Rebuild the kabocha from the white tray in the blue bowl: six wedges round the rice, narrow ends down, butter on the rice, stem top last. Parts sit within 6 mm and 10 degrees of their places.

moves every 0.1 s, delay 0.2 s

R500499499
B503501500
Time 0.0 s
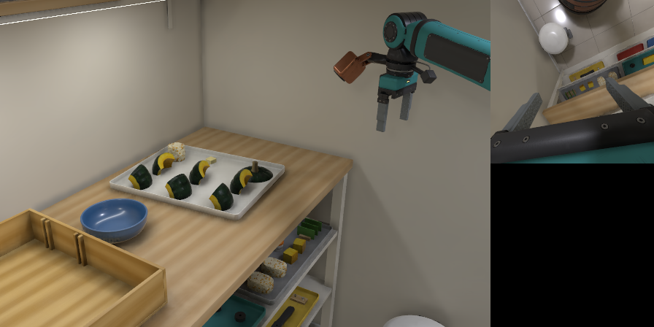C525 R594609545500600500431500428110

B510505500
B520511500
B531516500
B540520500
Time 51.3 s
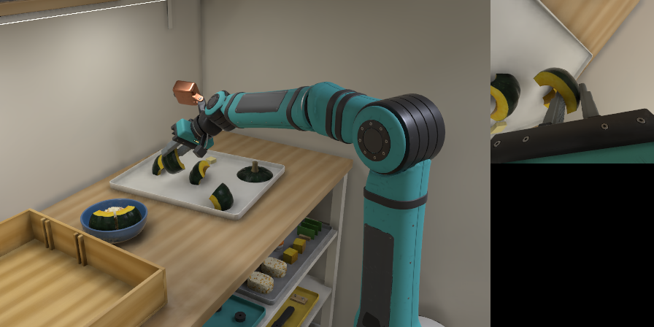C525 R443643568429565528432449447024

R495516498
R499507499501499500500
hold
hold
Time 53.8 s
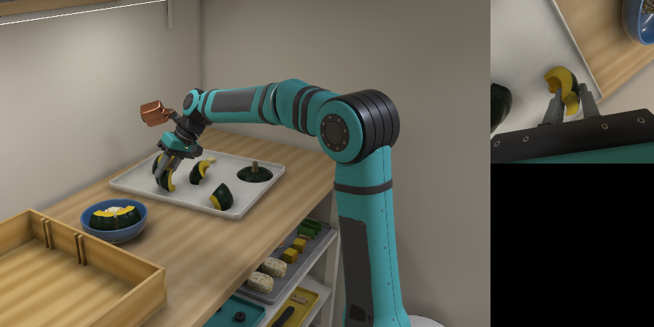C525 R441655563452587489438458434026

hold
hold
hold
hold
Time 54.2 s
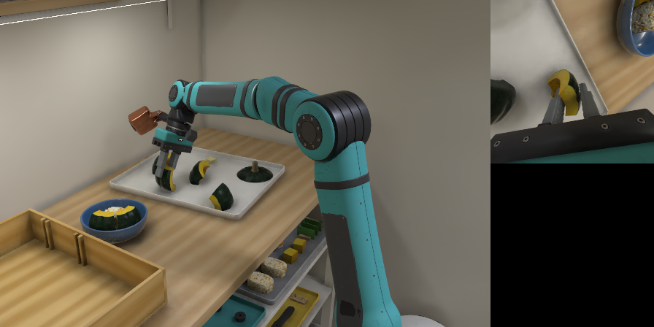C525 R442655563471591471438459434026

R500499498499500500490
hold
R500498499
R500496499
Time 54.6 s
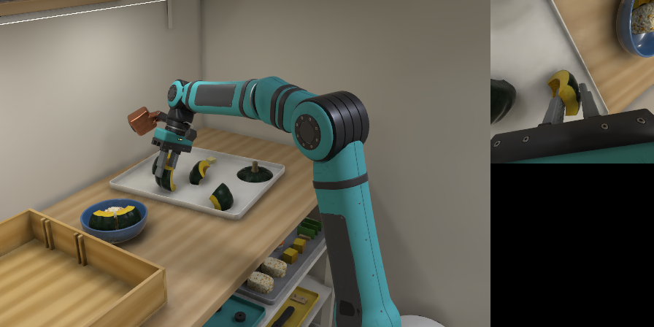C525 R442655563471591470437459434025

R500494499
R501492499
R501489499
R500486498
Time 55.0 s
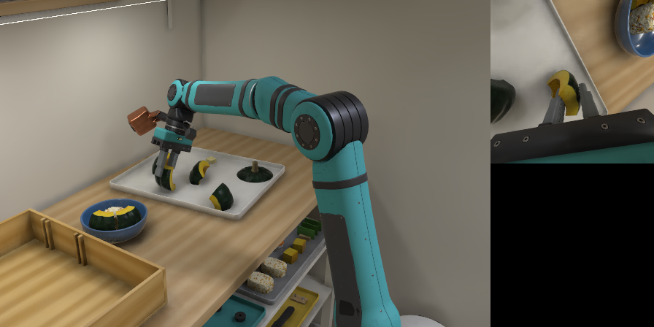C525 R442655563472591469437458434025

R497476494501501500500
R492466487501503499500
R484458474502506498500
R475455460502509497500
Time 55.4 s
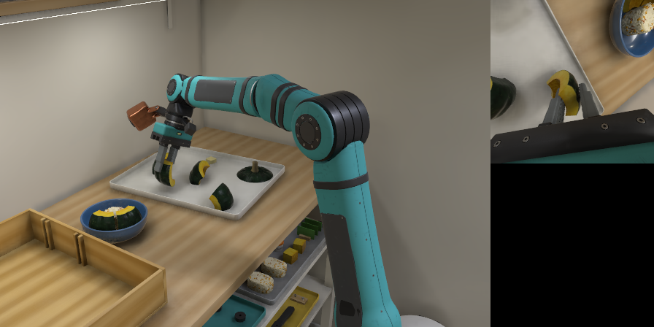C525 R441650563471591470437458434025

R466459448502511497500
R460465439502513498500
R456473434502514498500
R455480431502515499500
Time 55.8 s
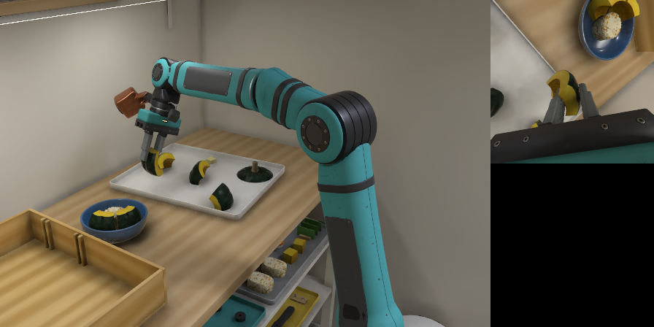C525 R433637550472593475429462440025

R454487429502515500500
R454493429501515501500
R455498430501514502500
R457502435500514502500
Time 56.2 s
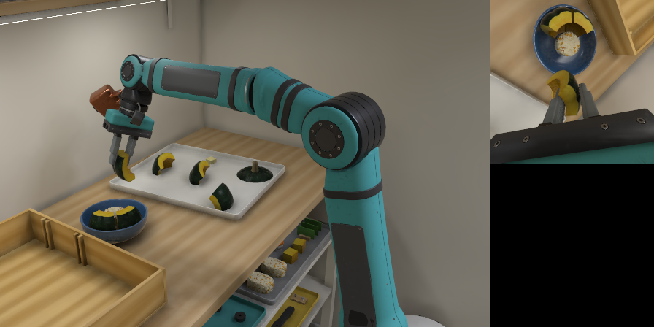C525 R418631528470594482420465452024

R465505447500512502500
R474505461499509502500
R486503477
R494501489
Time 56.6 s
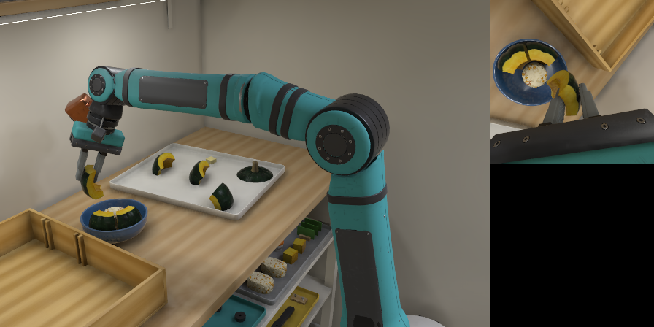C525 R405632508466593487414464464024

R499499497500501501500
hold
hold
hold
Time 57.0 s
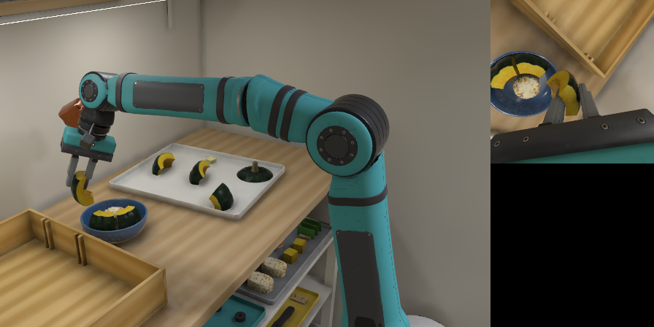C525 R402633504465593488413463467024

hold
hold
R502499500
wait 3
R503504501499501500509
R504512502498501501500
R506521502498502501500
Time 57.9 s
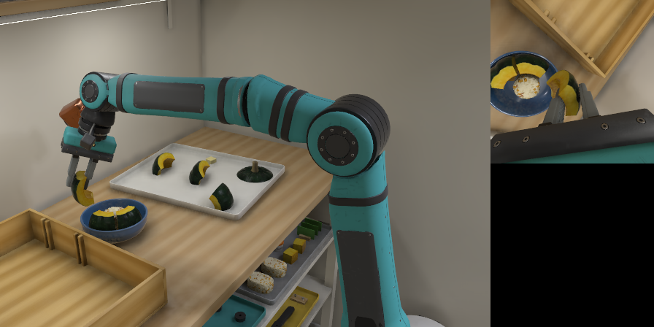C525 R402633505464593488413463467024

R507528502498502502500
R508531502
R509531503
R509527503
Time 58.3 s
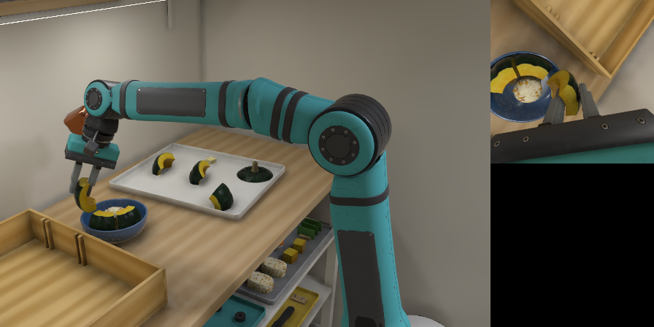C525 R403639505463592487413461469025

R507522502
R506518501
R504516500
R503513500
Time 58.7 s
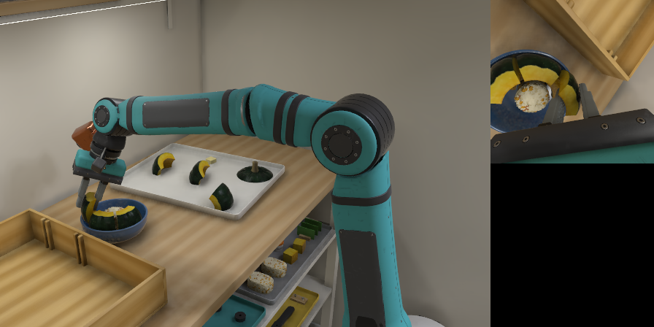C525 R405648506463592486413460470025

R502510500
hold
R501502500
hold
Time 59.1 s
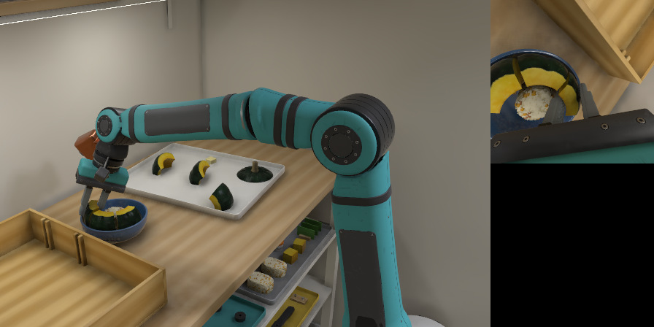C525 R406654506463592487413460470025

hold
hold
R501499500500500500510
R501499500500500500508
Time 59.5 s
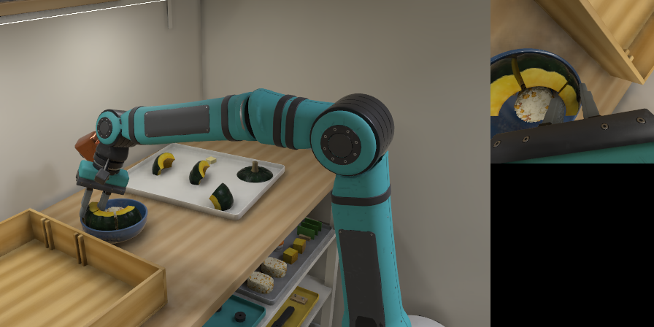C525 R406654506463592487413460470025

hold
hold
R502496500500500499500
R504491500500500498500
R506483501501500496500
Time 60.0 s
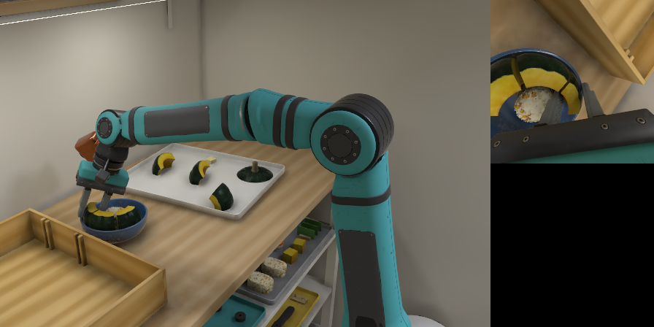C525 R406654506463592487413460470033

R509474503502500494500
R512467504503500493500
R514463505502501493500
R520467508502504490500
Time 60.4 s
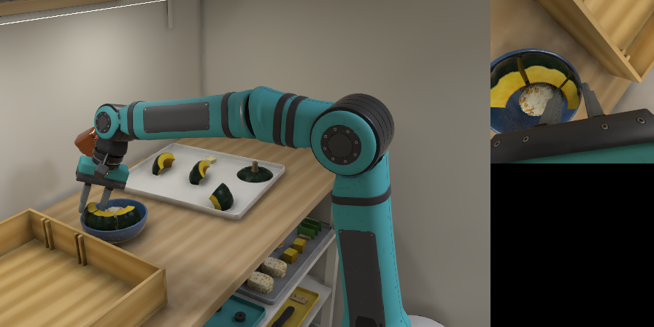C525 R407651507466593487412464470033

R529476513501508486500
R541489520501515479500
R553500526502521473500
R563506532504526468504
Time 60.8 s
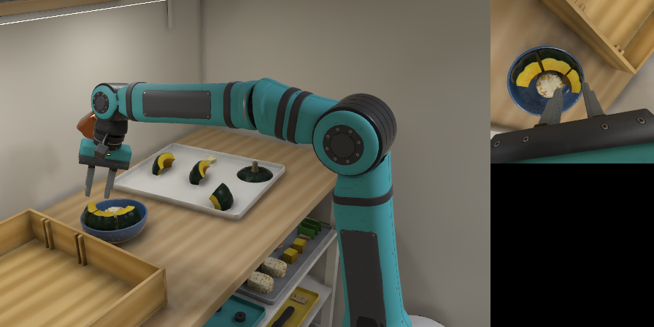C525 R413640509476596490408474472033

R568508535507528465500
R570508536510529464500
R570507535512529465500
R570506535514529466500
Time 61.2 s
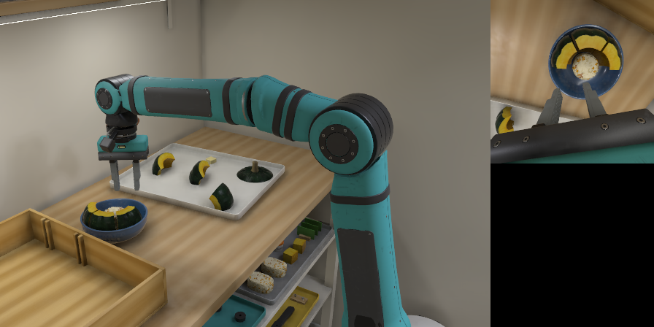C525 R431641518505600496400505497037

R568506533516529466500
R565508532518528467500
R562511530520527468500
R555514525519522473500
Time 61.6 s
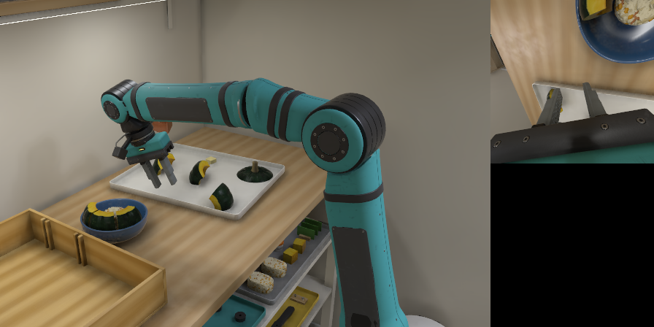C525 R453644529540591501413538532037

R547516519515517479500
R536517512510511486500
R525515506
R515511503
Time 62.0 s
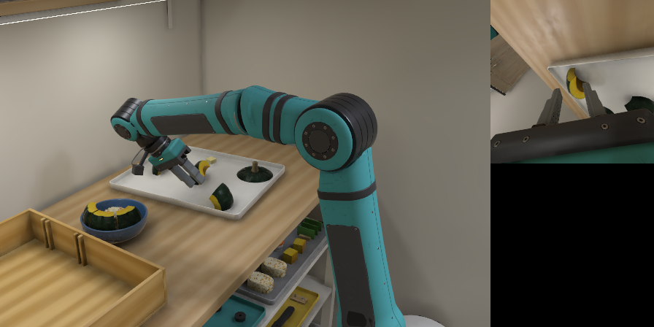C525 R471648538567574503440552561037

R508505500
hold
hold
hold
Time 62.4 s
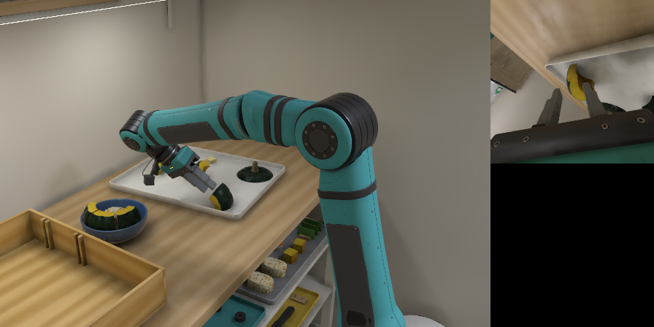C525 R477652539572570503447553566037

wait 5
R506506499
R512512499500501500500
R518518500
R521519500
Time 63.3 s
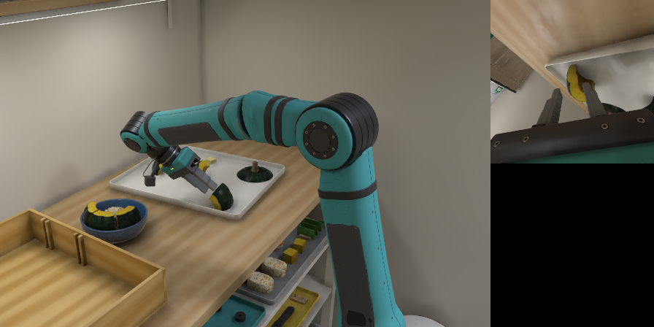C525 R478653539572569503447553566037

R518516500
R514511500
R508506500
hold
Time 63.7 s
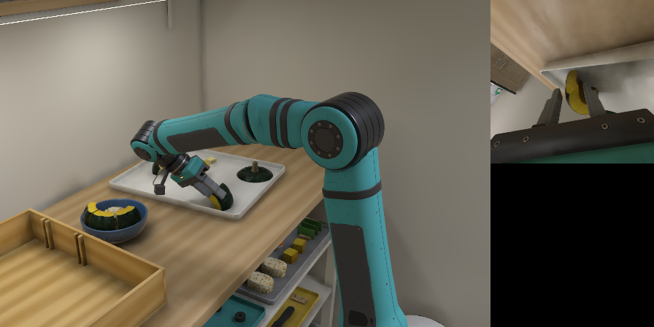C525 R484659539572569502447553567037

hold
R501499499500500500463
hold
hold
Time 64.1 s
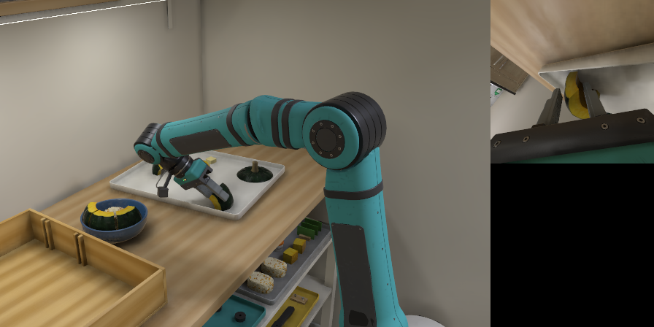C525 R485660540572569502447553567035

R501499500
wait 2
R501494500500500500507
R501489499500501501500
R501480500498505505500
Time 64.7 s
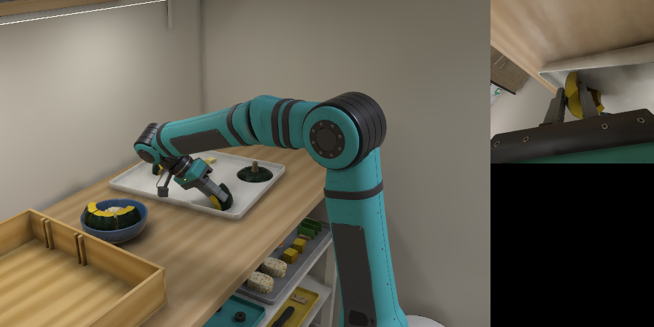C525 R485660540572569502447553567024

R502474500495510511500
R502473501490517518500
R502476502488523525500
R502482503487528529500
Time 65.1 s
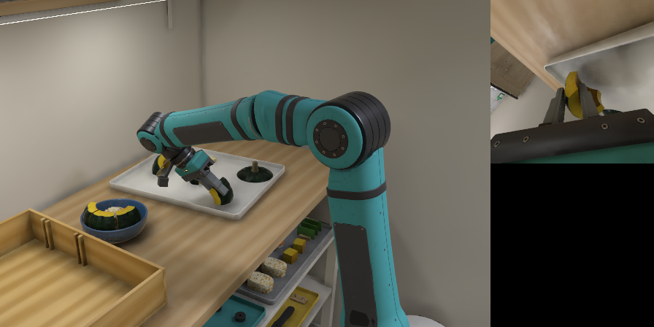C525 R485655540567574495448551568024

R501486504487530530500
R501490506488531531500
R500493507489532531500
R499495508490533531500
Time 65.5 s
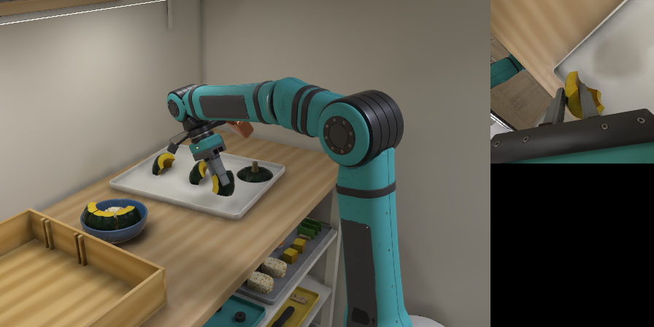C525 R486649541536588468455546576024

R499496509490534530500
R499498510491534530500
R499500511492534529500
R499503511493532527500
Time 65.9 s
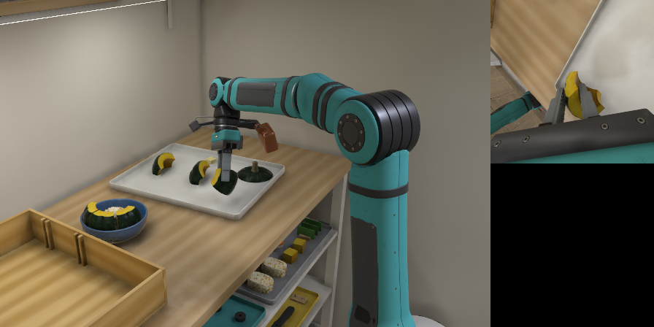C525 R485648543490587452469543585024

R499505509494530524500
R499509507496523518500
R500512504498515512500
R500511501499508506500
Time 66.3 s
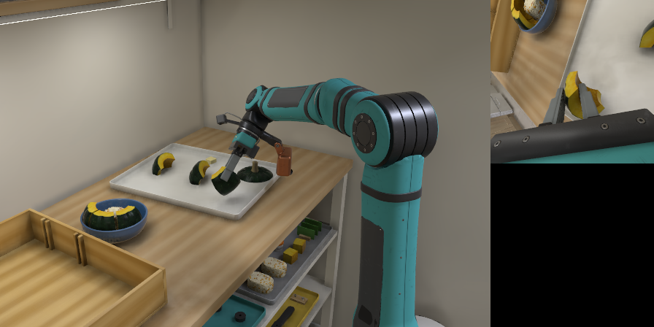C525 R485649547449574457487543589024

R500509500
hold
hold
hold
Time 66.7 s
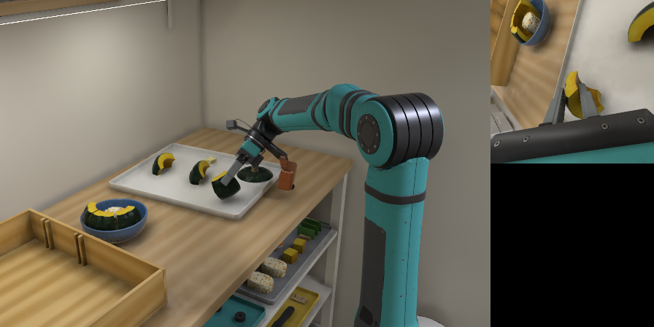C525 R485653548439569461493544589024

R502502499500499500509
R504504500
R509505501
R513507502501500498509
R514508503501498493509
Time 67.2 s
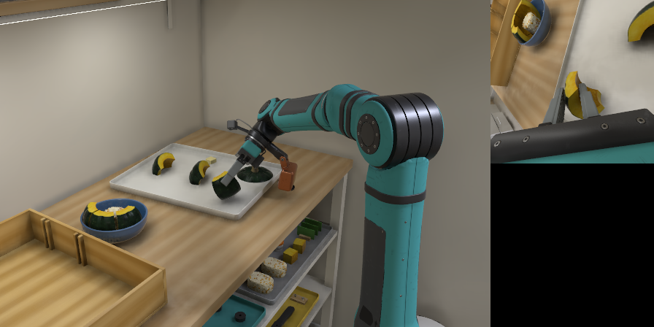C525 R485653548438568461492544589025

R513508502502495488509
R509507500502490479509
R506504499503486472509
R505503498503484466509
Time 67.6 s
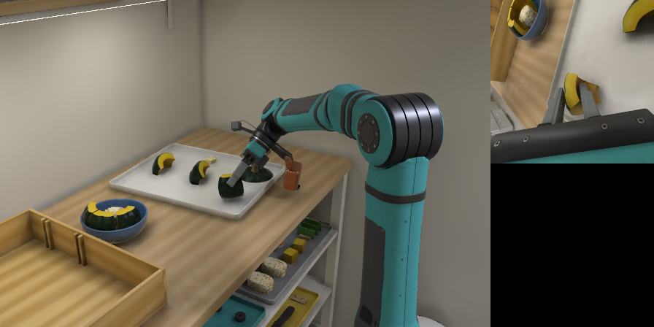C525 R490654549442571460492544589026

R504501499503483465509
R504501499503484467500
R503499499503486472509
R502500499502491481500
